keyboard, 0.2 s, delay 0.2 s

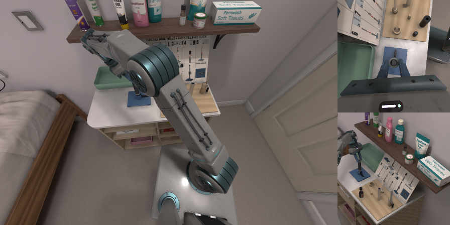R -200 432 494, 40 91 12, 32 -1 -95, 28. Camera 1305, 0 84 54, 100 0 0

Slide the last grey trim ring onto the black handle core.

> f10 i1 x10
